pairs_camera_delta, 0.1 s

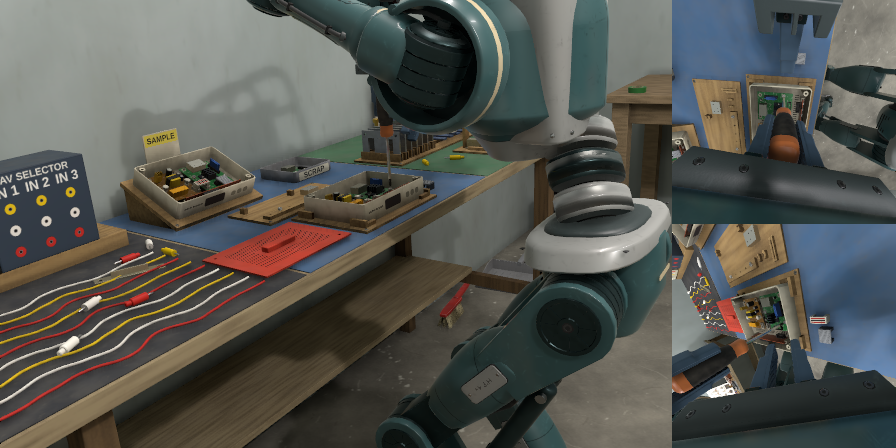R 157 -195 1371, -34 90 -26, 52 41 75, 20. L 100 -226 1291, 9 95 30, 67 17 -72, 29. Base. Camera 376, -8 -95 -31

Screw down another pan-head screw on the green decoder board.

R: position x=+0 y=+0 z=+0 | L: position x=+0 y=+5 z=+2 rotation rx=-2.2 ry=-19.9 rz=-6.3 grip=-29 | base forward=+0 left=+0 turn_left=+0.0
